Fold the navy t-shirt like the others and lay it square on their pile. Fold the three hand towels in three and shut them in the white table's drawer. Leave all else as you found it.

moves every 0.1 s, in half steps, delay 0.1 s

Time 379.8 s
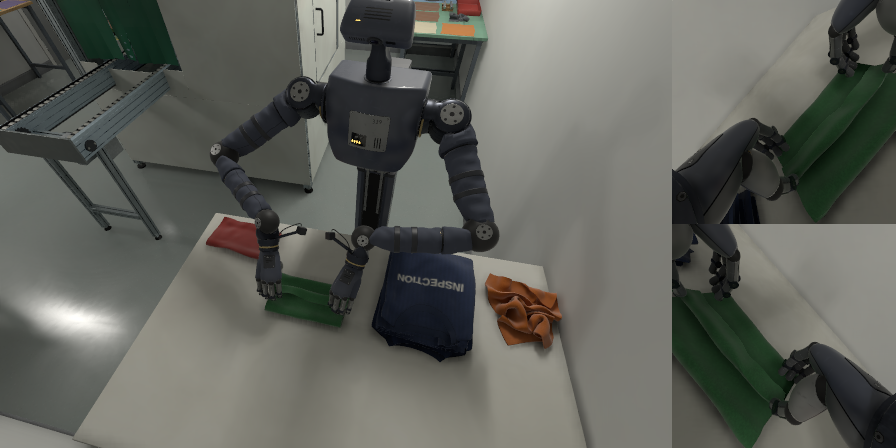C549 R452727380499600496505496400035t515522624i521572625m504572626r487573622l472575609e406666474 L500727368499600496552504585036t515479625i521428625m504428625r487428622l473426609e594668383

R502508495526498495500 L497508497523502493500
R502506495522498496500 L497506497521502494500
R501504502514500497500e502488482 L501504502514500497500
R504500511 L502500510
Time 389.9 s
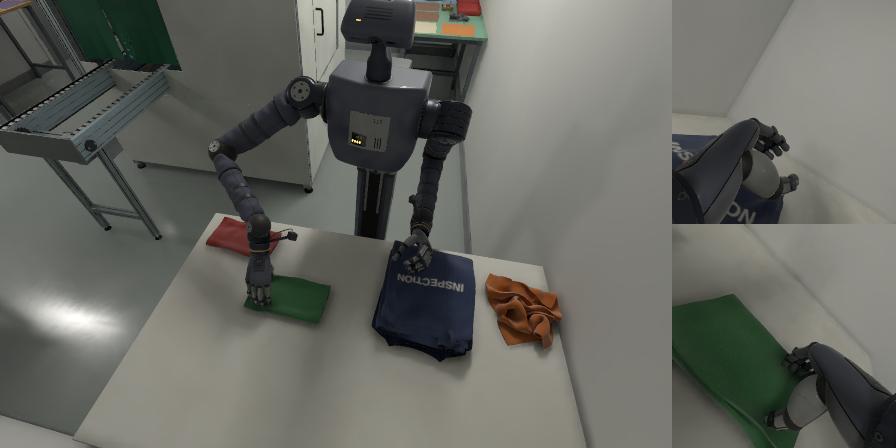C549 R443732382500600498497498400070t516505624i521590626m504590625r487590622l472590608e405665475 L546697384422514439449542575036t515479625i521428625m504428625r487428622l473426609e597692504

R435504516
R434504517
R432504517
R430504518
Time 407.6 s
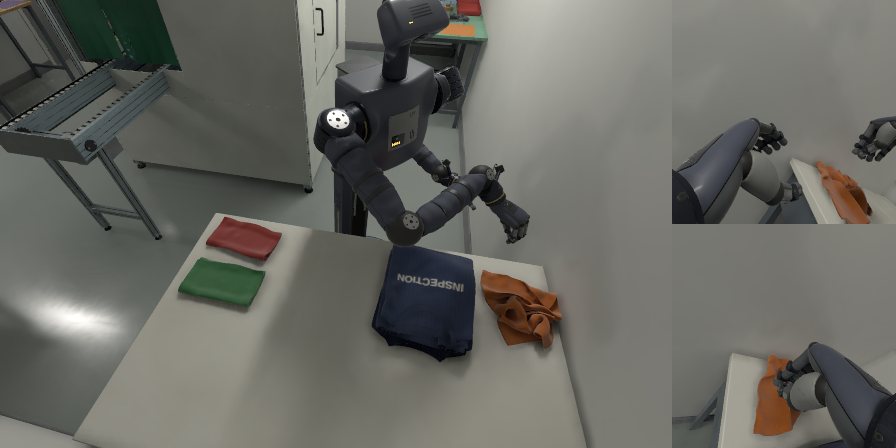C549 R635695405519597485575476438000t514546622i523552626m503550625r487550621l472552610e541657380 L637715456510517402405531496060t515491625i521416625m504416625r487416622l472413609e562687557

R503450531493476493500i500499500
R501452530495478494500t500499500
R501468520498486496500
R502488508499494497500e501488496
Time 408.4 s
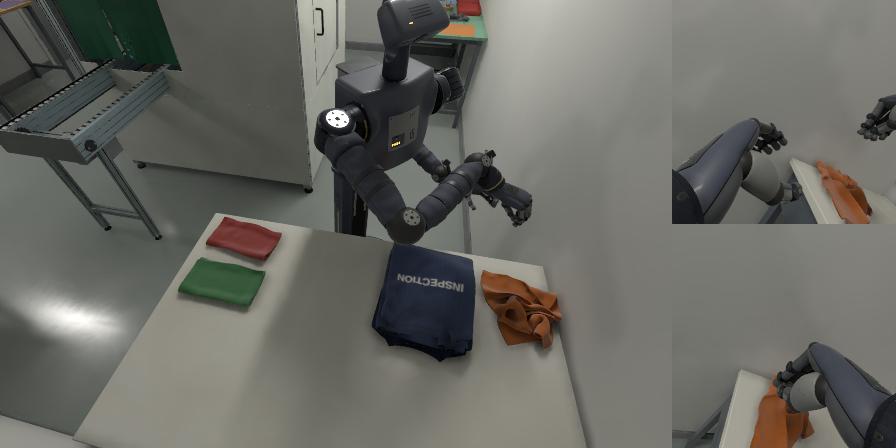C549 R636685412527595485583469453000t513545622i523551626m503551626r487550621l472552610e541651377 L637715456510517402405531496060t515491625i521416625m504416625r487416622l472413609e562687557

R493548468505520506500t500483502i501515503m499515502r500515501l499512501
R491560460507524507500t500476501i501524501m500517500r500519501l500519500
R490562462509526508500t501480500i500522500m501517500r501513500l500513500
R492558466509526508500t501489500i499514499m501511499r500509499l500511499e500522510
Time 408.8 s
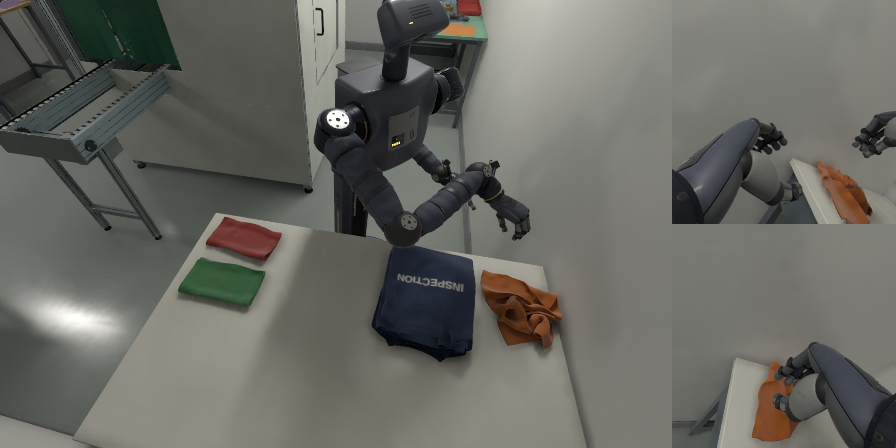C549 R634694405521597486577475441025t513526623i524566628m502566626r487567622l472568610e540656378 L637715456510517402405531496060t515491625i521416625m504416625r487416622l472413609e562687557

R493556468506526509500i499505499r500505499l501506499
R494554469506524509500t501500501i499501499
R493552471509524508500i499499499m501500500
R494550474509526508500
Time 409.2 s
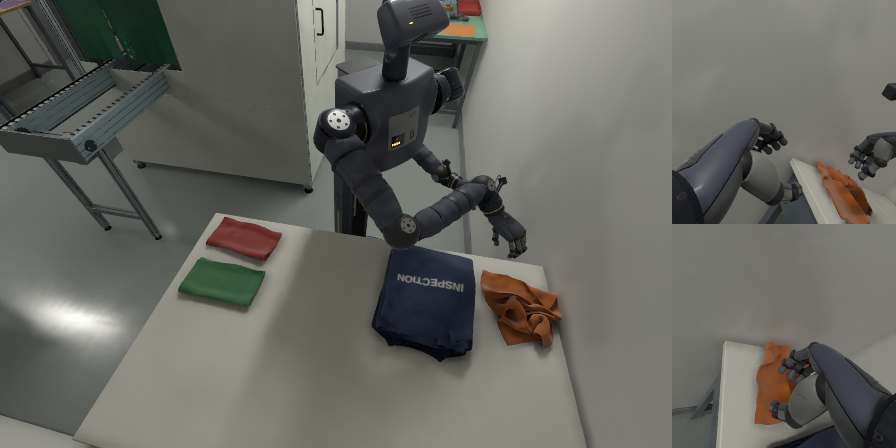C549 R632707399512599488566483427040t514519624i522574626m503574626r487573621l473575609e540661381 L637715456510517402405531496060t515491625i521416625m504416625r487416622l472413609e562687557

R494548477507526507500
R496548481505522506500t501501500i499499499
R496548481504518505500e504512512
R495548482505516503500
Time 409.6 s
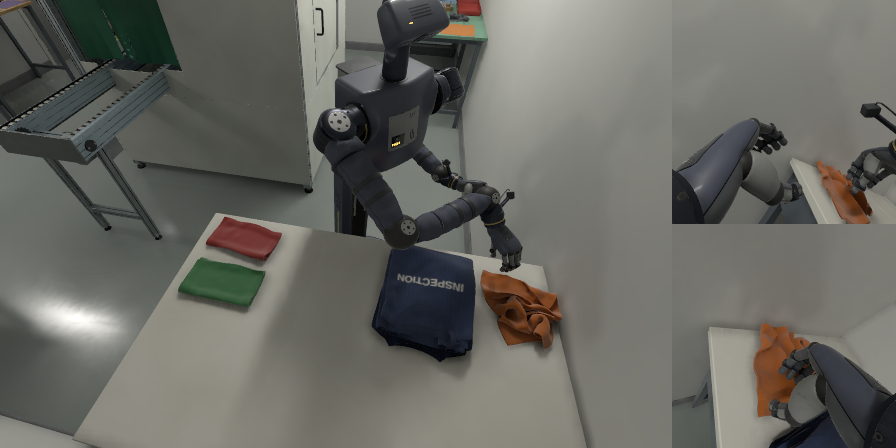C549 R631717394505600492553491415039t515520624i521573625m504574626r487574621l473576609e541666385 L637715456510517402405531496060t515491625i521416625m504416625r487416622l472413609e562687557

R495546482506514502500
R496544485506514502500
R497540486503516502500
R498534489503516502500
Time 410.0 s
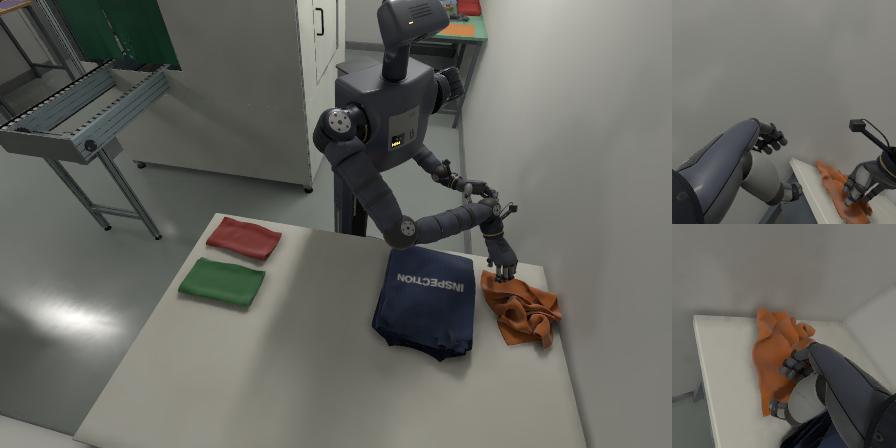C549 R630727391502600496543495410038t515520624i521573625m504574626r487574621l473576609e542669388 L637715456510517402405531496060t515491625i521416625m504416625r487416622l472413609e562687557

R500528493505514503500
R499520497503510502500
R498516499
R498512499
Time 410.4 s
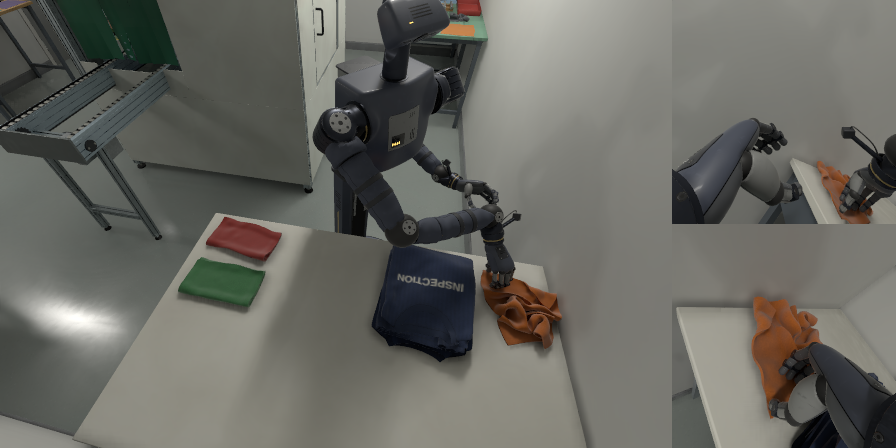C549 R630733390500600498535498406038t515520624i521573625m504574626r487574621l473576609e543672391 L637715456510517402405531496060t515491625i521416625m504416625r487416622l472413609e562687557

R500508500
Rm500500499
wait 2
Rt500504500i500496500m500496500r500496500l500495500
hold
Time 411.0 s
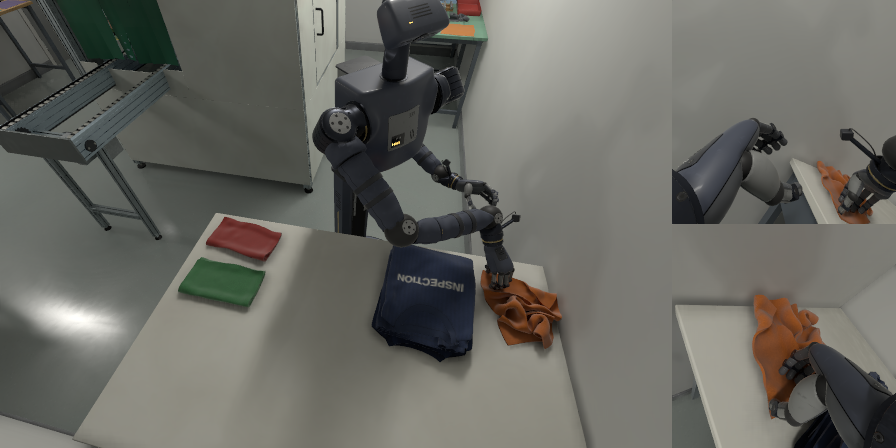C549 R630734389500600498535498406038t515520624i521573625m504573625r487574621l473576609e543673392 L637715456510517402405531496060t515491625i521416625m504416625r487416622l472413609e562687557

Ri500496500m500496500r500496500l500495500
Rt500504500i500496500m500496500r500496500l500495500
Ri500496500m500496500r500496500l500495500
Rt500504500i500496500m500496500r500496500l500495500
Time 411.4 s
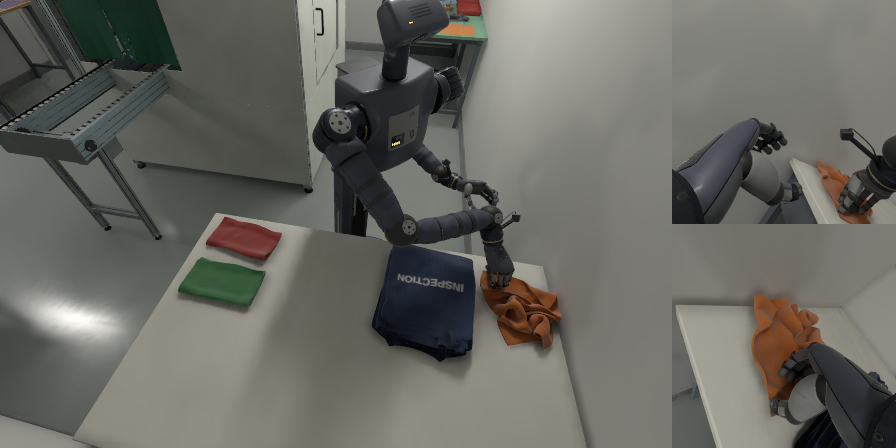C549 R630734390500600498535498406030t515524624i521569625m504569625r487569621l472569609e543673392 L637715456510517402405531496060t515491625i521416625m504416625r487416622l472413609e562687557

Rt500504500i500496500m500496500r500496500l500495500
Rt500504500i500496500m500496500r500496500l500495500
Rt500504500i500496500m500496500r500496500l500495500
Rt500504500i500496500m500496500r500496500l500495500
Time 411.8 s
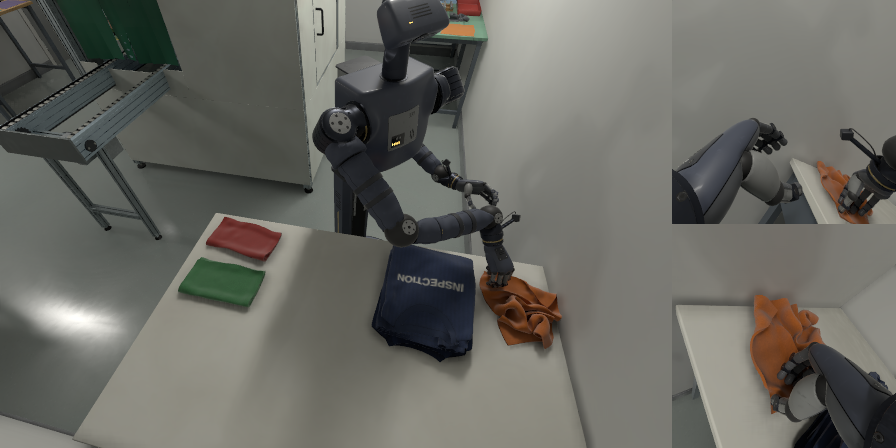C549 R630733390500600498535498406021t515527624i521564625m504564625r487563621l472563609e543673392 L637715456510517402405531496060t515491625i521416625m504416625r487416622l472413609e562687557

Rt500505500i500496500m500496500r500496500l500495500
Rt500505500i500496500m500496500r500496500l500495500
Rt500505500i500495500m500496500r500495500l500495500
Rt500505500i500495500m500496500r500495500l500495500
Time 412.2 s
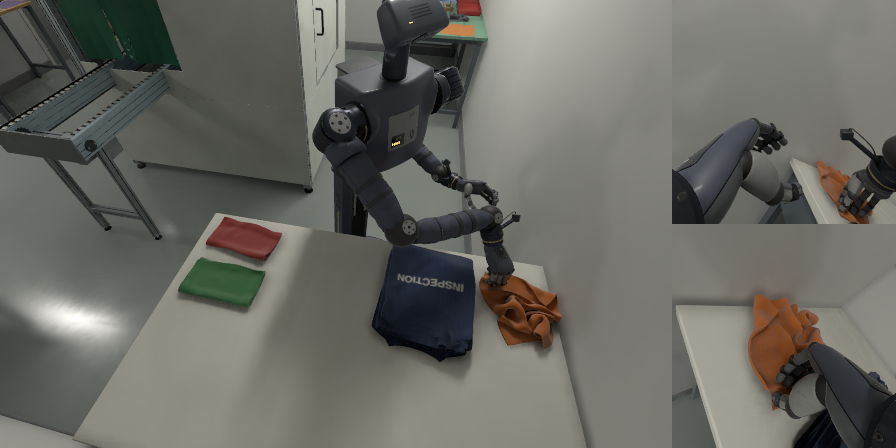C549 R630733390500600498535498406012t515532624i521559625m504559625r487558621l472556609e543673392 L637715456510517402405531496060t515491625i521416625m504416625r487416622l472413609e562687557

Rt500505500i500495500m500495500r500495500l500495500
Rt500506500i500494500m500495500r500495500l500496500
Rt500507499i500493499m500494499r500495500
Rt500503499i500492498m500494499r500495500
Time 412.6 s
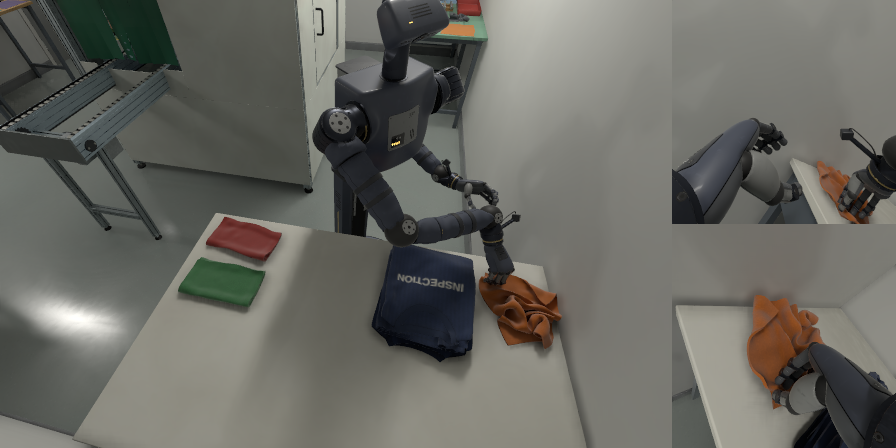C549 R630733390501600498535498406006t515534625i521555626m504555626r487552622l472550609e543673392 L637715456510517402405531496060t515491625i521416625m504416625r487416622l472413609e562687557

Ri500494498m500493499
Ri500496499m500493499
Rt501517495i499492497m501496497
Rt502530489i498485494m501494495
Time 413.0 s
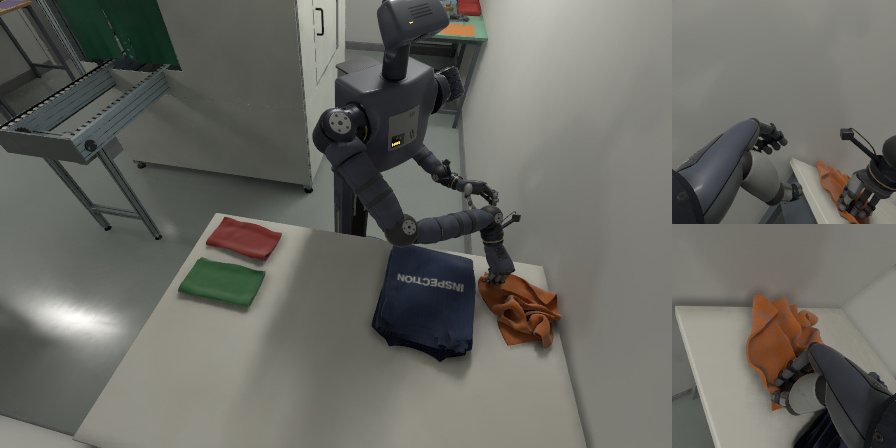C549 R630733389501600498535498406004t515533626i521552626m503551627r487547622l472549609e543673392 L637715456510517402405531496060t515491625i521416625m504416625r487416622l472413609e562687557

Rt504540481i498479490m501490494
hold
hold
hold
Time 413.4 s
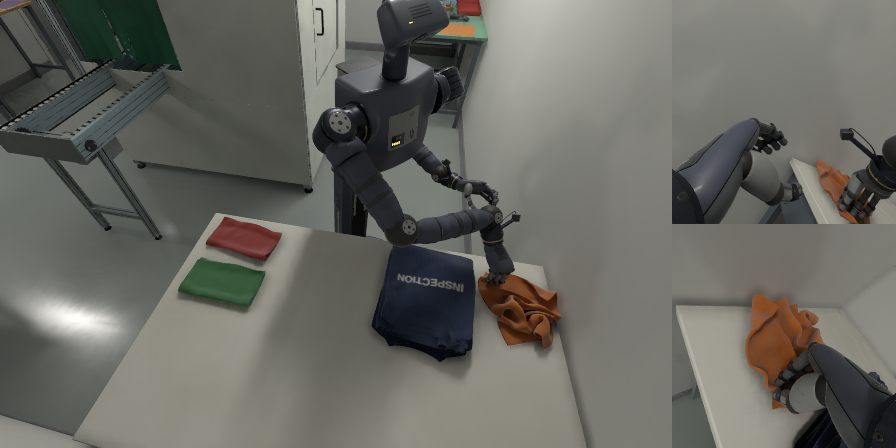C549 R630733390500600498535498406002t515535625i520552626m503552626r487547622l472549609e543673392 L637715456510517402405531496060t515491625i521416625m504416625r487416622l472413609e562687557

hold
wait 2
R498500499
R498496499
R500490500
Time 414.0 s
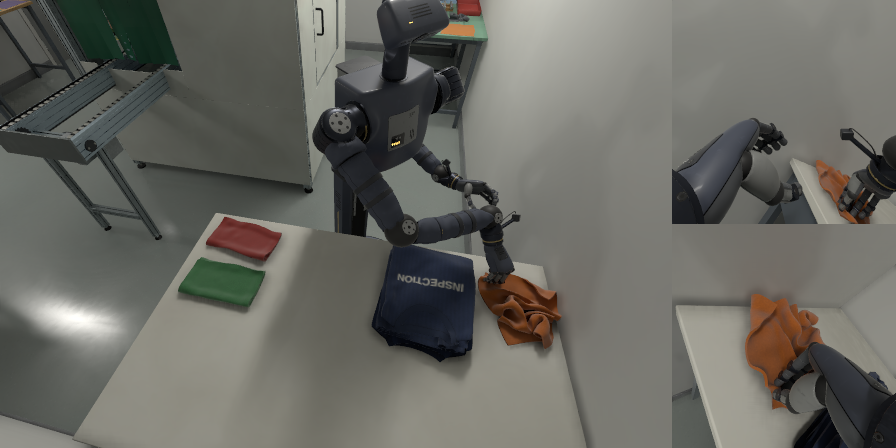C549 R630733390500600498535498406002t515536625i521552626m503552626r487547622l472549609e543673392 L637715456510517402405531496060t515491625i521416625m504416625r487416622l472413609e562687557

R500484500
R502478501498498499500
R501476503497496498500e499486487
R503472507497494498500
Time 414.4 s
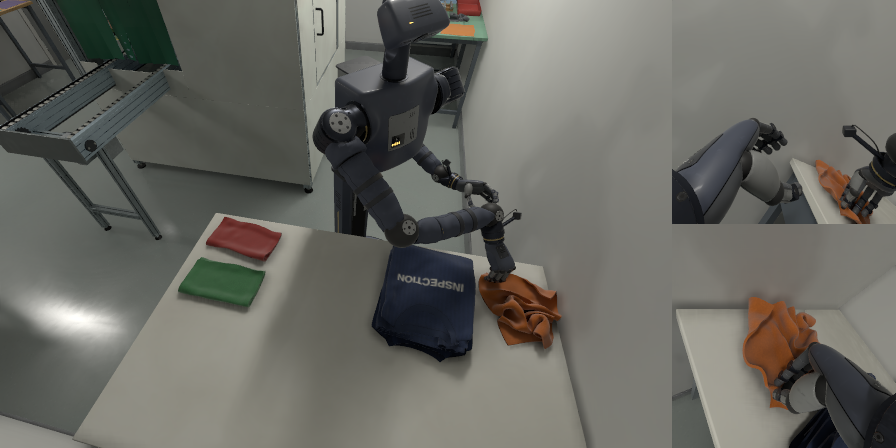C549 R630730390501600498535498407001t515536625i521552626m503552626r487547622l472549609e543672391 L637715456510517402405531496060t515491625i521416625m504416625r487416622l472413609e562687557

R504470508496494499500
R506464509496496499500
R506464509497496498500
R505478506
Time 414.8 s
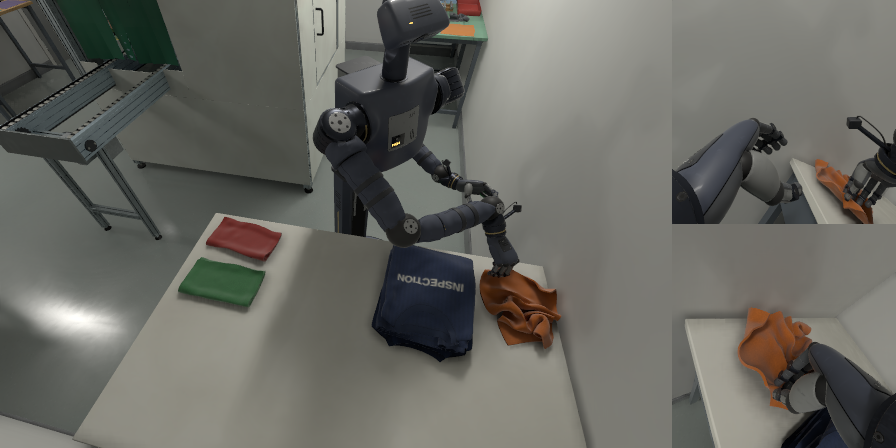C549 R631724391502600495539494408001t515536625i521553626m503552626r487547622l472549609e544669389 L637715456510517402405531496060t515491625i521416625m504416625r487416622l472413609e562687557

R502492501
hold
hold
hold
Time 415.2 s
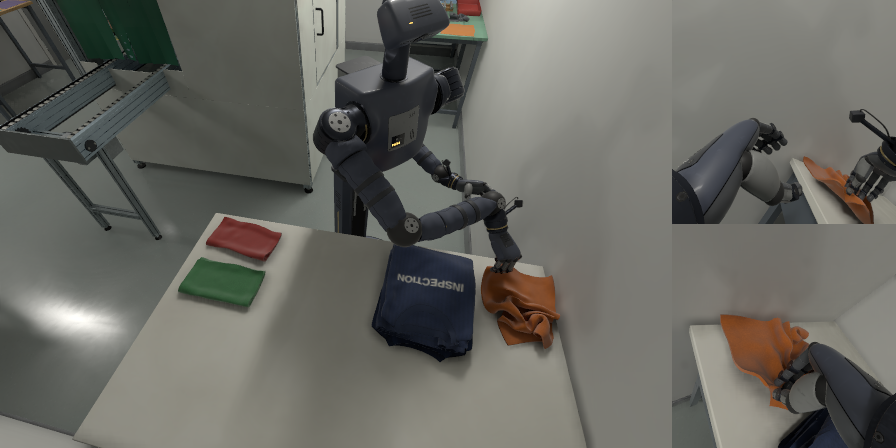C549 R631721392503600494540493409001t515536625i521553626m503552626r487547622l472549609e544668388 L637715456510517402405531496060t515491625i521416625m504416625r487416622l472413609e562687557

hold
R500482510497490498500
R501462520493480495500
R500454524492476494500
R502456526492476494500e495476482
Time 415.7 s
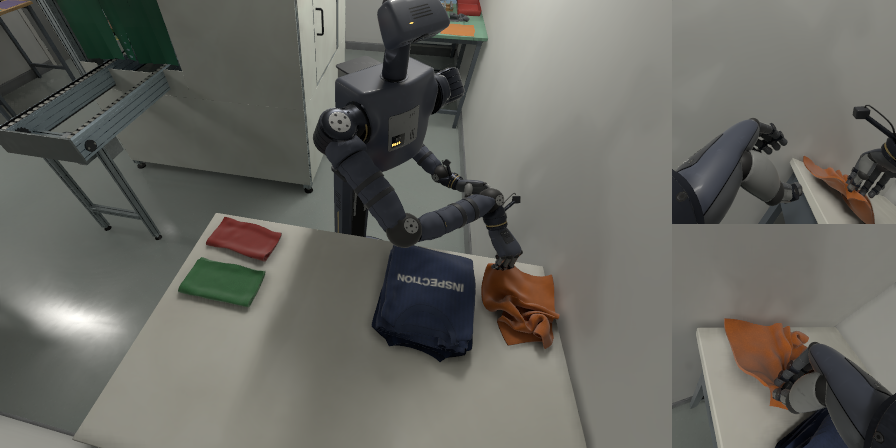C549 R632717394505600492546490412001t515536625i521553626m503552626r487547622l472549609e543667387 L637715456510517402405531496060t515491625i521416625m504416625r487416622l472413609e562687557

R502456526492476494500
R504456527493476495500t504537482
R502458528493478495500
R502458528492478494500
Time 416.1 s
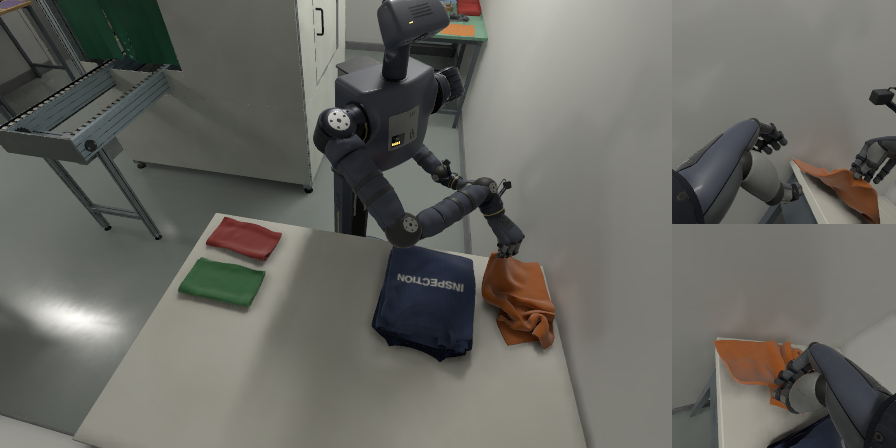C549 R632707399511599487560483422001t516536625i521553626m503552626r487547622l472549609e542662383 L637715456510517402405531496060t515491625i521416625m504416625r487416622l472413609e562687557

R502460528492478494500
R502460528495478494500
R501462530496478492500e496480488
R503460531496480492500e500480490
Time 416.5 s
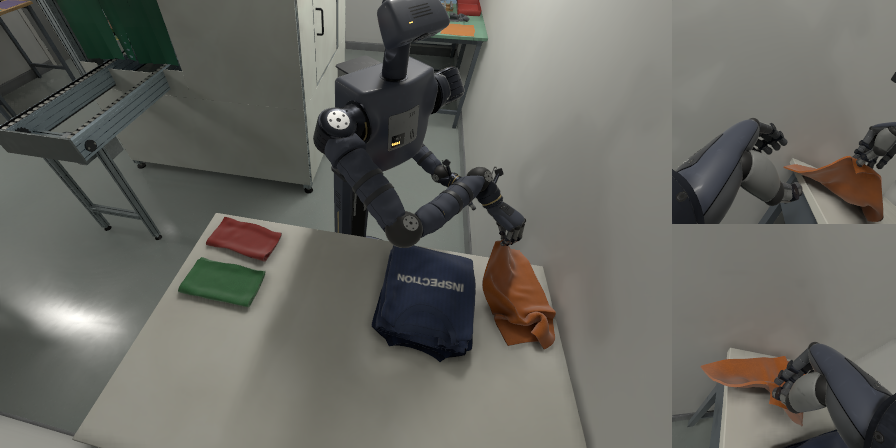C549 R633699405517597484571477434001t517537625i521554627m503552626r487547622l472549609e541659381 L637715456510517402405531496060t515491625i521416625m504416625r487416622l472413609e562687557

R502462533496480492500e500484493
R504462534496478492500e500482493
R503464531494478491500
R504464534496480492500
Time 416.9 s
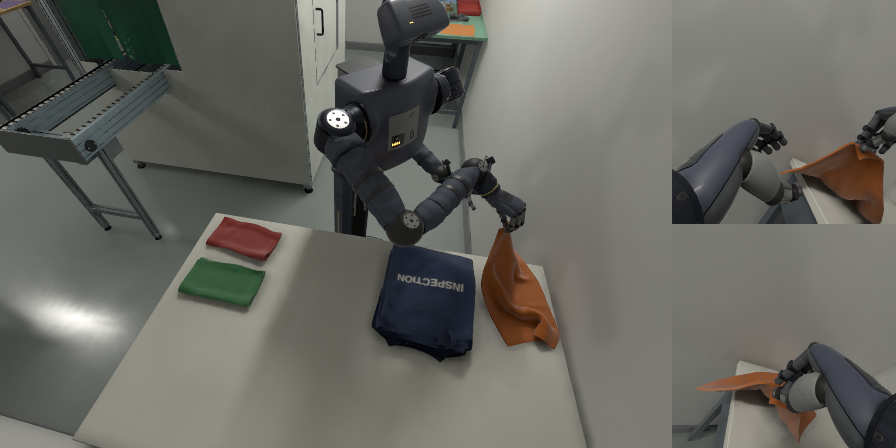C549 R634690412525595484579470446001t517537625i521554627m503552626r487547622l472549609e541655379 L637715456510517402405531496060t515491625i521416625m504416625r487416622l472413609e562687557

R502464536496480492500
R504466534495480494500
R501480520496488495500
hold
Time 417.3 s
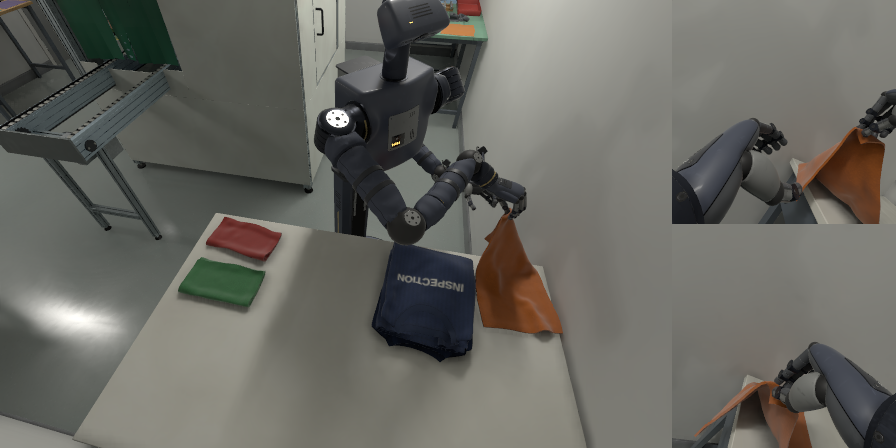C549 R635683419533593484584463460001t517537625i521554627m503552626r487547622l472549609e541652378 L637715456510517402405531496060t515491625i521416625m504416625r487416622l472413609e562687557

R500500500
hold
hold
hold
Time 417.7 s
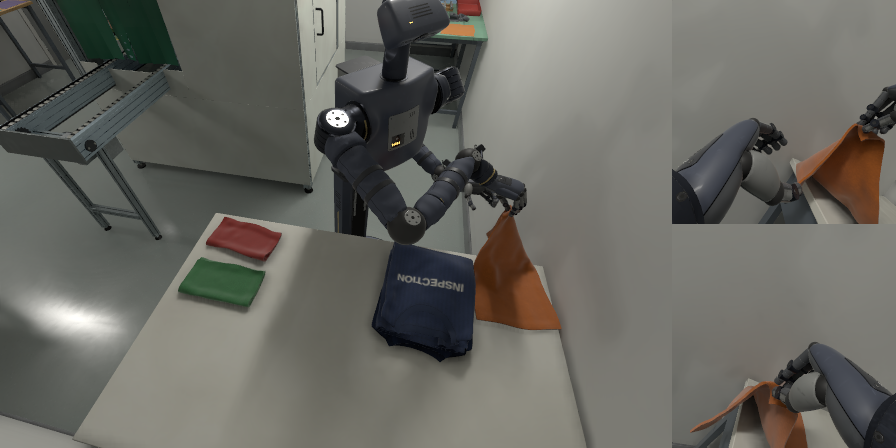C549 R635682420534593485584462462001t517538625i521554627m503552626r487547622l472549609e541652378 L637715456510517402405531496060t515491625i521416625m504416625r487416622l472413609e562687557

hold
hold
hold
hold
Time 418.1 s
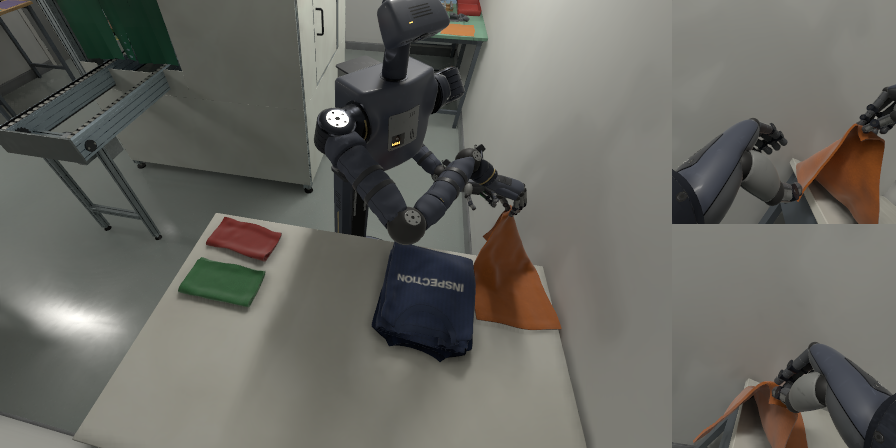C549 R635682420534593485584462462001t517538625i521554627m503552626r487547622l472549609e541652378 L637715456510517402405531496060t515491625i521416625m504416625r487416622l472413609e562687557

R500500500
hold
hold
hold
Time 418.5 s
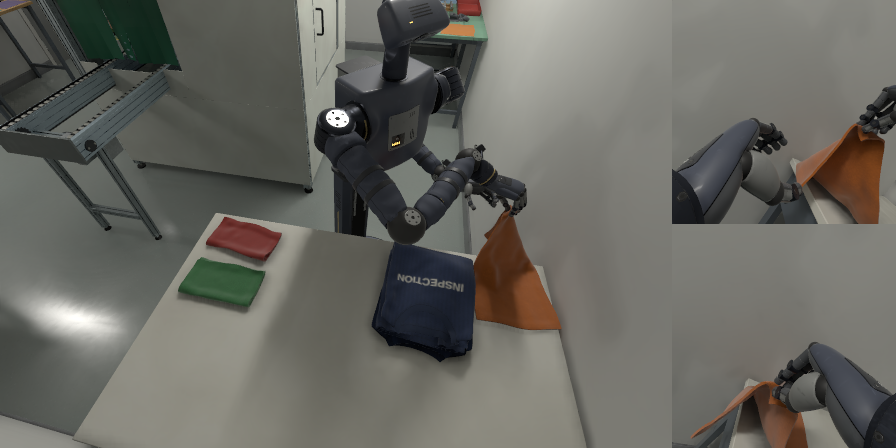C549 R635682420534593485584462462001t517538625i521554627m503552626r487547622l472549609e541652378 L637715456510517402405531496060t515491625i521416625m504416625r487416622l472413609e562687557

hold
hold
hold
hold
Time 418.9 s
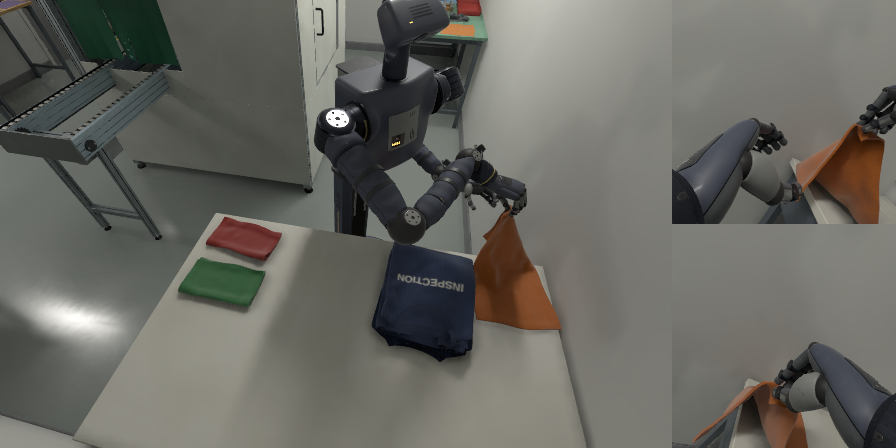C549 R635682420534593485584462462001t517538625i521554627m503552626r487547622l472549609e541652378 L637715456510517402405531496060t515491625i521416625m504416625r487416622l472413609e562687557

hold
hold
hold
Le517498514
Le532496524
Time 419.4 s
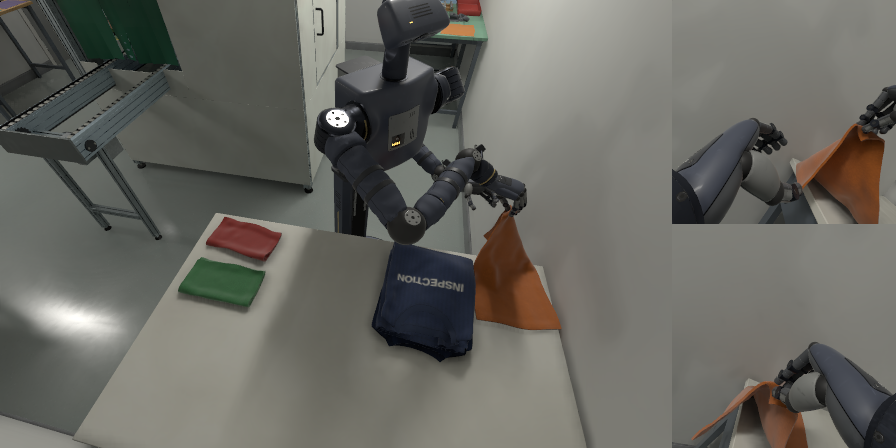C549 R635682420534593485584462462001t517538625i521554627m503552626r487547622l472549609e541652378 L637715456510517402405531496060t515491625i521416625m504416625r487416622l472413609e562687557

Le540494527
Le542492527
Le548492525
Le552492526
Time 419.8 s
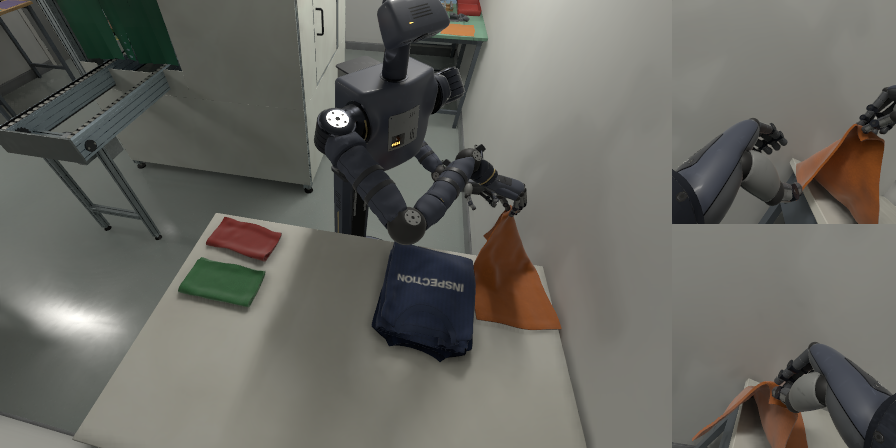C549 R635682420534593485584462462001t517538625i521554627m503552626r487547622l472549609e541652378 L637715456510517402405531496060t515491625i521416625m504416625r487416622l472413609e570685562

Le558490525
Le564490524
Le570488521
Le577488519
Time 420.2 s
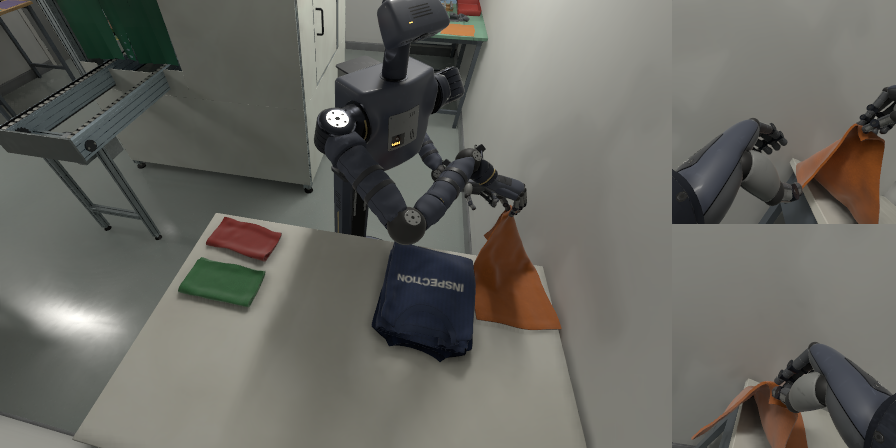C549 R635682420534593485584462462001t517538625i521554627m503552626r487547622l472549609e541652378 L637715456510517402405531496060t515491625i521416625m504416625r487416622l472413609e582683568

Le585484514
Lt500499500i500502500m500502500r500502500l500501500e589484508
L499506487499496504500t500495500i500505500m500505500r500505500l500505500e549504492
L496512471499488512500e486532474
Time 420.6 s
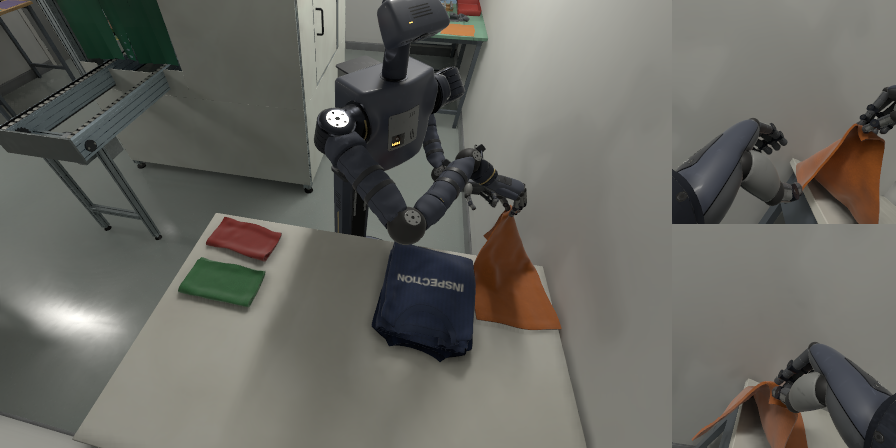C549 R635682420534593485584462462001t517538625i521554627m503552626r487547622l472549609e541652378 L637715456510517402405531496059t515490625i521416625m504416625r487416622l472414609e599680571

L494514459500482514500t500495500m500501500
L492514458500482514500t500500499m500501500
L492516458500482514500t500500499
L495518458499482516500
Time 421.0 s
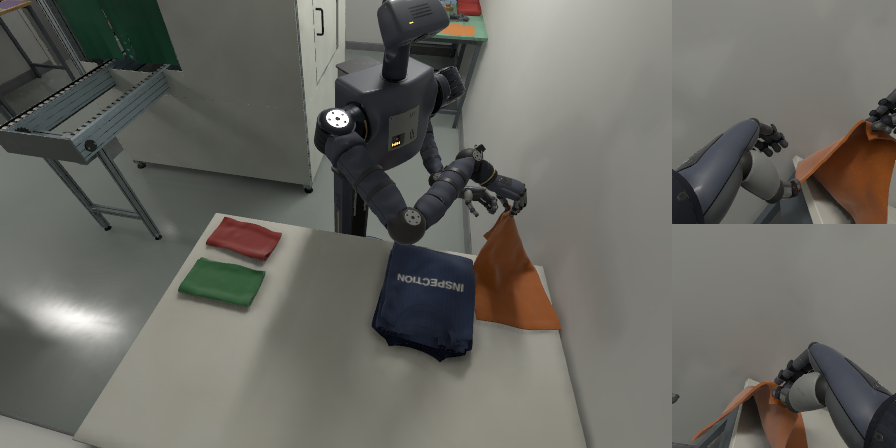C549 R635682420534593485584462461001t517538625i521554627m503552626r487547622l472549609e541652378 L636718449519518404404522485050t515485624i521421625m504420625r487420622l472418609e592688564

L495516458499482516500e455538445
L495514458500482514500e477534448
L496510471500488510500t500500501e490522464
L499506487e496510485
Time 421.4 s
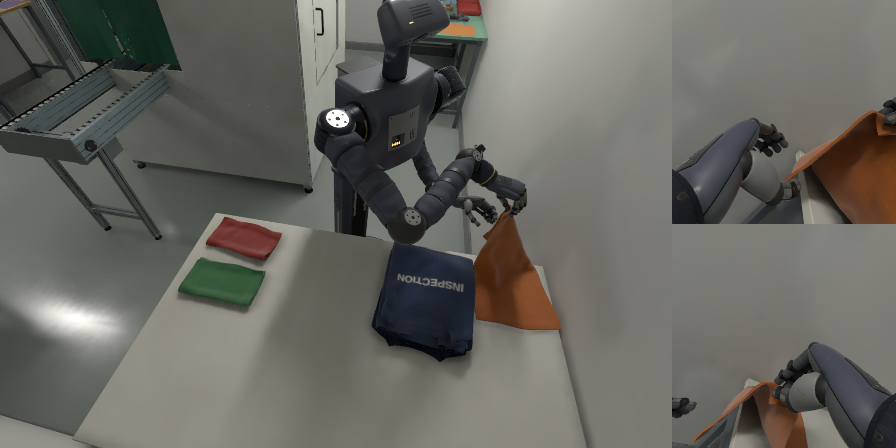C549 R635682420534593485584462461000t517538625i521554627m503552626r487547622l472549609e541652378 L636721440530520407405511472050t515486624i521421625m504421625r487420622l472418609e583697553

Le499502497
hold
hold
hold
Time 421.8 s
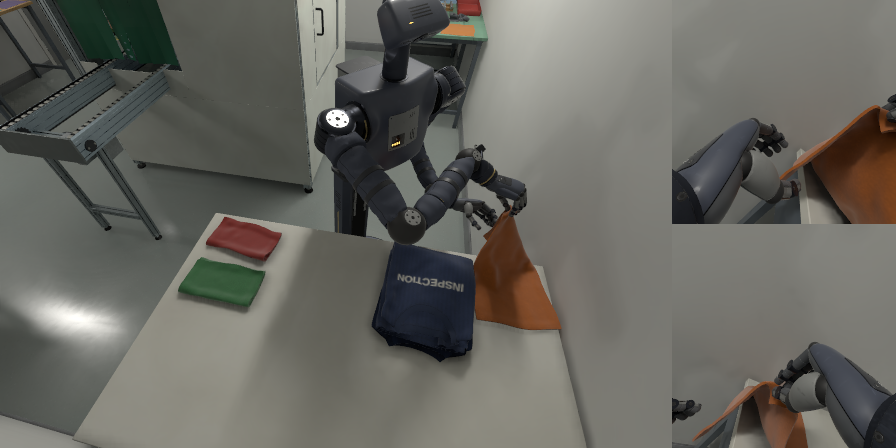C549 R635682420534593485584462462000t517538625i521554627m503552626r487547622l472549609e541652378 L636722439531521407405509470050t515486625i521421625m504421625r487420622l472418609e582698550

hold
hold
hold
hold
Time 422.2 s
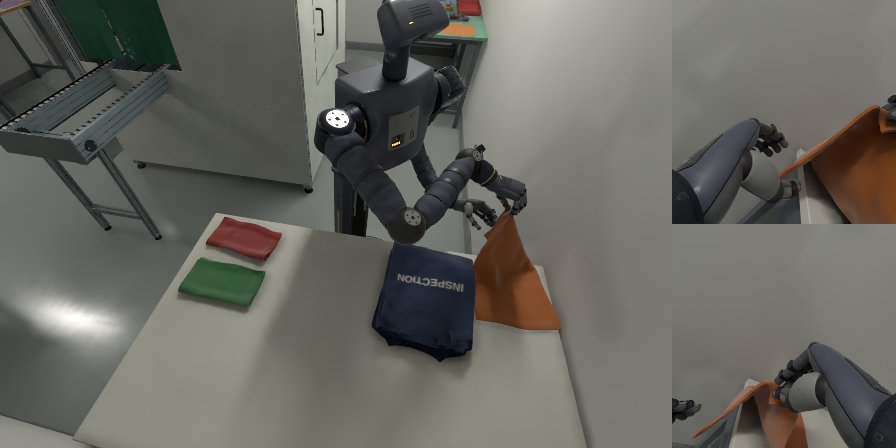C549 R635682420534593485584462462000t517538625i521554627m503552626r487547622l472549609e541652378 L636722439531521407405509470050t515486625i521421625m504421625r487420622l472418609e582698551

hold
L503512499
L507522497
L508526496
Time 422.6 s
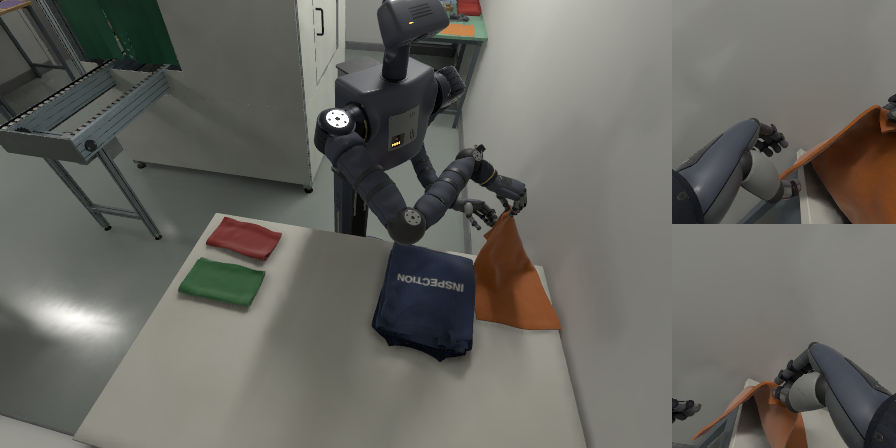C549 R635682420534593485584462462000t517538625i521554627m503552626r487547622l472549609e541652378 L636723439531521407405509470050t515486625i521421625m504421625r487420622l472418609e583698550

L509524494
L509520494
L510514492
L510510490
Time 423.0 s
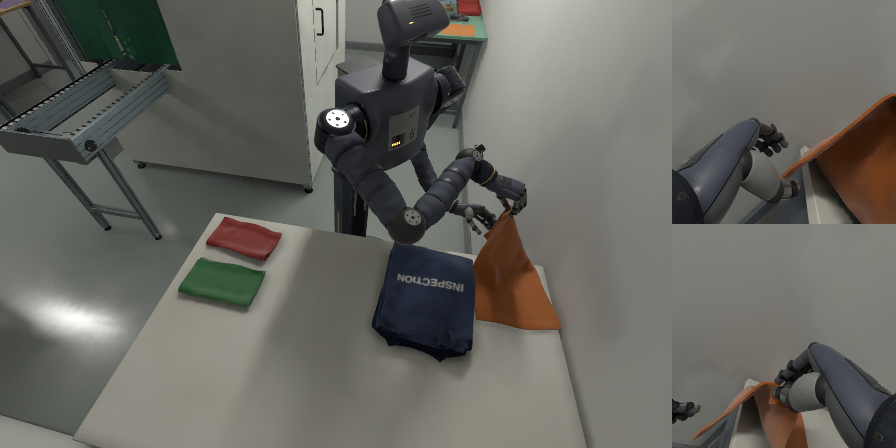C549 R635682420534593485584462461000t517538625i521554627m503552626r487547622l472549609e541652378 L638728437531521407405509470050t515486625i521421625m504421625r487420622l472418609e585699548

L509508487
L507506483
L507504478
L505504475e510512478
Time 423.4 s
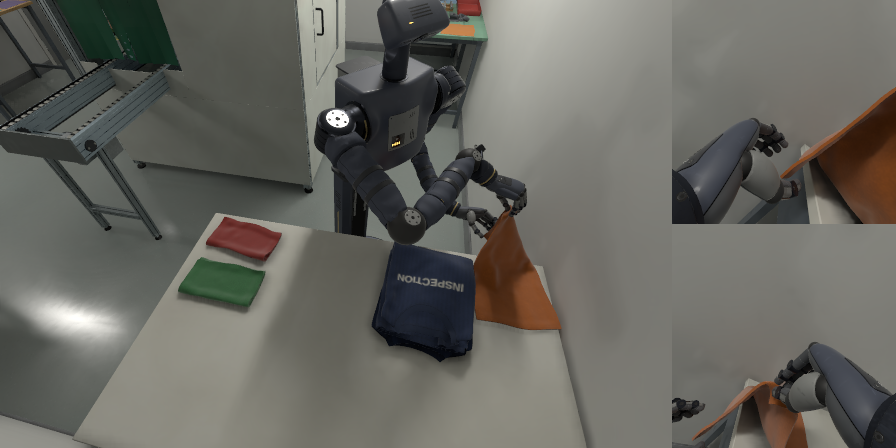C549 R635682420534593485584462462000t517538625i521554627m503552626r487547622l472549609e541652378 L640730435531521407405509470050t515486625i521421625m504421625r487420622l472418609e586701545

L505502475e518510481
L504500483e513506487
Le505502496
hold
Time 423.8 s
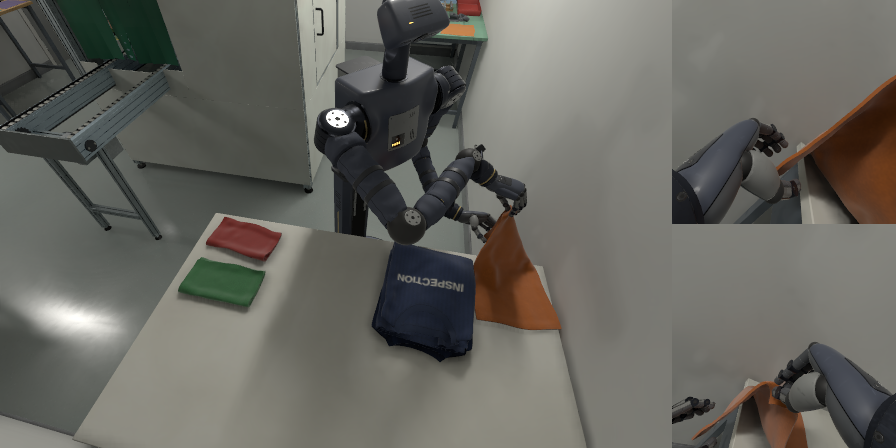C549 R635682420534593485584462461000t517538625i521554627m503552626r487547622l472549609e541652378 L641730430531521407405509470050t515486625i521421625m504421625r487420622l472418609e588703541

hold
hold
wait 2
L501502503
hold
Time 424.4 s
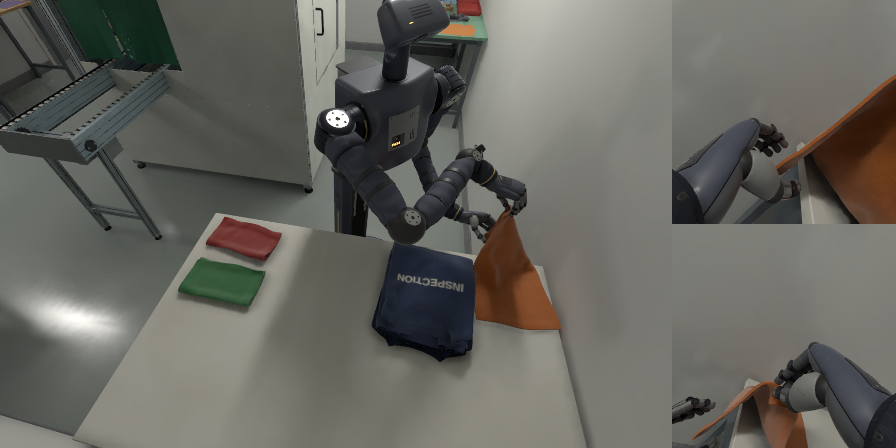C549 R635682420534593485584462462000t517538625i521554627m503552626r487547622l472549609e541652378 L641731430531521407405509470050t515486625i521421625m504421625r487420622l472418609e588703541

hold
hold
Lt500495500i500505500m500505500r500505500l500505500
hold
Lt500495500i500505500m500505500r500505500l500505500
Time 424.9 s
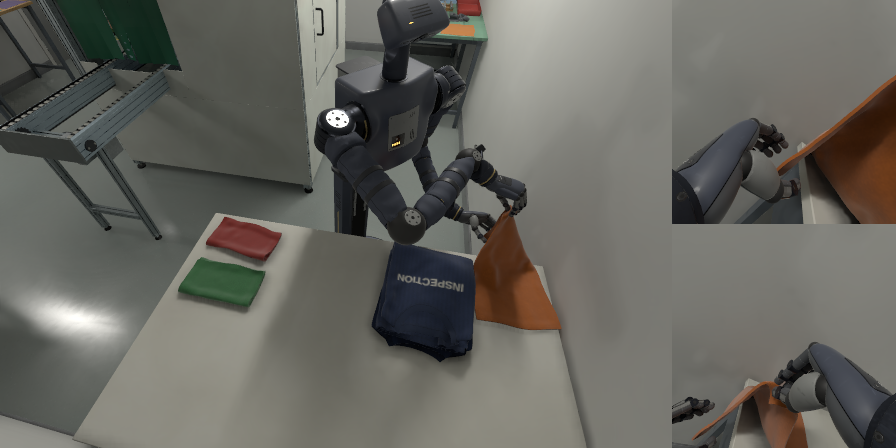C549 R635682420534593485584462462000t517538625i521554627m503552626r487547622l472549609e541652378 L641731430531521407405509470045t515484625i521423625m504423625r487423622l472421609e588703541

Lt500495500i500504500m500505500r500505500l500505500
Lt500495500i500504500m500505500r500506500l500505500
Lt500495500i500504500m500505500r500506500l500505500
Lt500495499i500504500m500505500r500506500l500505500
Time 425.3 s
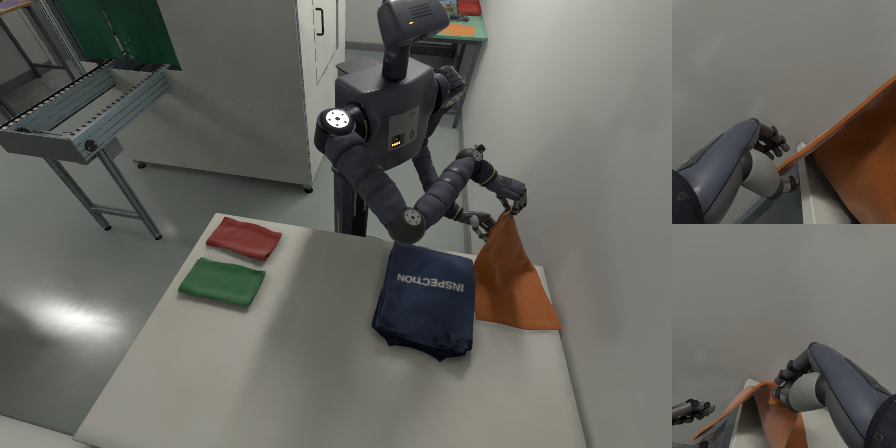C549 R635682420534593485584462462000t517538625i521554627m503552626r487547622l472549609e541652378 L641731430531521407405509470033t515478625i521429625m504430625r487430622l472428609e588703541

Lt500495499i500504500m500505500r500506500l500505500
Lt500495500i500504500m500505500r500506500l500505500
Li500504500m500505500r500506500l500505500
Lt500497500i500504500m500505500r500506500l500506500
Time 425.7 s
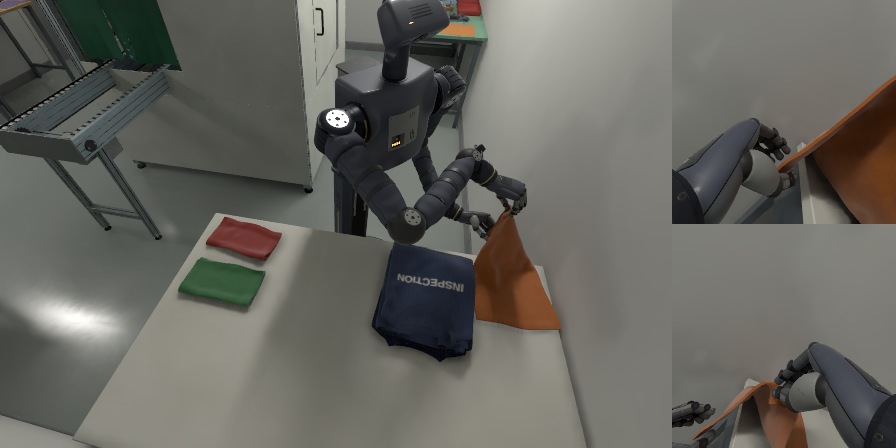C549 R635682420534593485584462462000t517538625i521554627m503552626r487547622l472549609e541652378 L641731430531521407405509470022t515472624i521434625m504436625r487437622l472434609e588703541

Lt500496500i500504500m500505500r500506500l500506500
Lt500495500i500505500m500505500r500506500l500506500
Li500505500m500505500r500506500l501506500
Lt499495500i500505500m500505500r500506500l501506500
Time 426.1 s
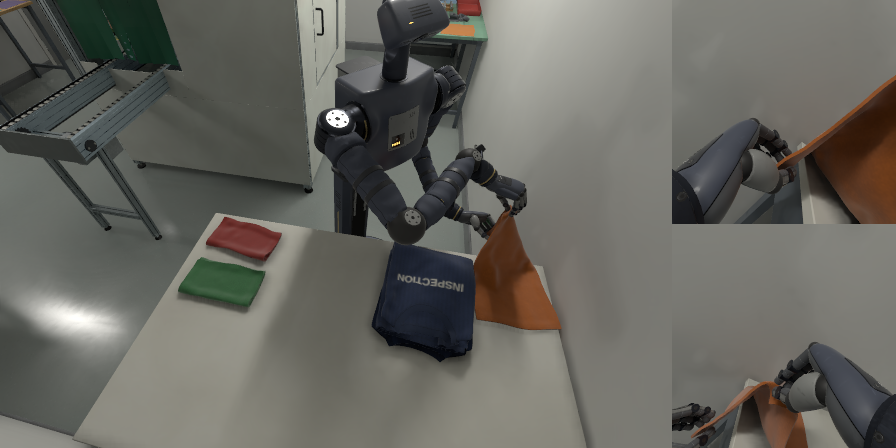C549 R635682420534593485584462462000t517538625i521554627m503552626r487547622l472549609e541652378 L641731430531521407405509470011t516467624i521440625m504442625r487445622l472442609e588703541

Lt499495500i500505500m500505500r500506500l500506500
Lt500495500i500505500m500505500r500505499l500506500
Lt500495500i500505500m500505500l500505500
Lt500494500i500506500m500506500
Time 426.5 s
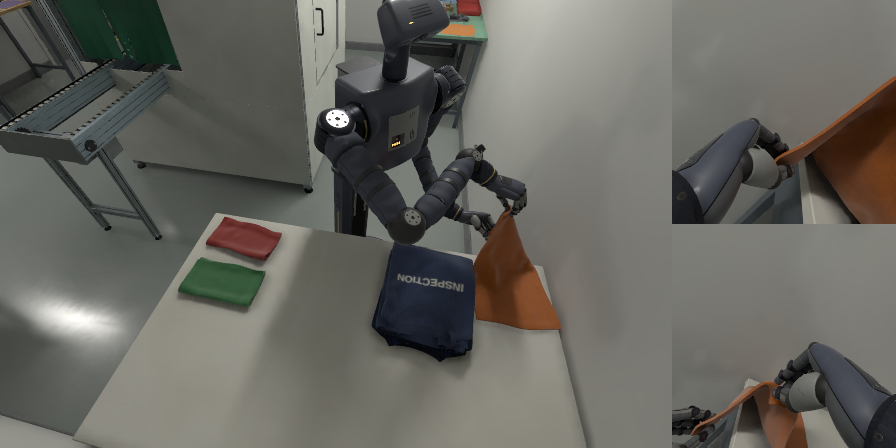C549 R635682420534593485584462462000t517538625i521554627m503552626r487547622l472549609e541652378 L641731430531521407405509470001t515463625i521445626m504448626r487452622l472449610e588703541

Lt500492499i500506499
Lt500494499m500503499
Lt501482493i499510496m500507496
Lt503469487i499516493m501510494
Lt504461480i498521490m502513493
